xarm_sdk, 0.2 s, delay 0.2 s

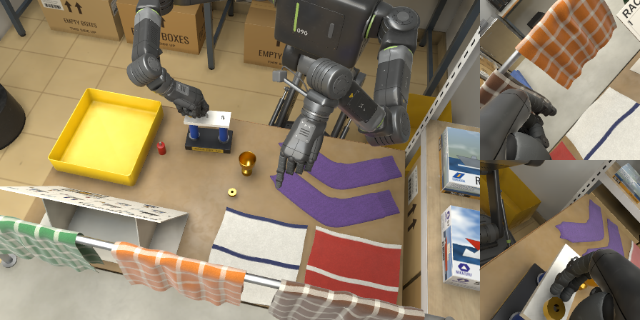R 452 -224 154, -1 1 -100, -50 87 1, 30, tips 15 24 124, 24 70 126, 7 70 125, -10 40 66, -22 39 60. L 584 154 339, 1 0 -100, -100 -2 -1, 72, tips 15 12 123, 15 -106 124, 6 -43 75, -10 -40 66, -22 -39 60. Base. Camera 1099 304 1173, -47 -26 -84, -50 87 1
right.set_servo_cartesian([451.6, -223.8, 154.1, 179.5, -0.1, -150.0])
right.set_gripper_position(268)
right.move_thumb(15.4, 24.4, 124.1)
right.move_index(23.6, 69.7, 125.6)
right.move_middle(6.6, 69.6, 125.2)
right.move_ring(-10.1, 40.4, 65.7)
right.move_little(-21.7, 38.8, 59.5)
left.set_servo_cartesian([584.4, 153.7, 339.1, -179.6, 0.2, -89.0])
left.set_gripper_position(635)
left.move_thumb(15.1, 12.3, 123.0)
left.move_index(15.4, -105.5, 123.8)
left.move_middle(6.3, -43.2, 74.8)
left.move_ring(-10.1, -40.0, 65.9)
left.move_little(-21.8, -39.0, 59.8)
base.move(0.0, 0.0, 0.0)

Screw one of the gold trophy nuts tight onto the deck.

right.set_servo_cartesian([451.7, -223.8, 154.0, 179.5, -0.2, -150.0])
right.set_gripper_position(269)
right.move_thumb(15.2, 23.9, 124.0)
right.move_middle(6.6, 69.7, 125.1)
right.move_ring(-10.2, 40.1, 65.4)
right.move_little(-21.1, 39.6, 58.7)
left.set_servo_cartesian([582.8, 124.6, 303.6, -173.6, -2.1, -79.8])
left.set_gripper_position(630)
left.move_thumb(15.1, 12.0, 123.1)
left.move_index(15.3, -105.7, 123.9)
left.move_middle(6.0, -43.4, 75.5)
left.move_ring(-10.2, -40.0, 66.3)
left.move_little(-21.5, -39.1, 59.7)
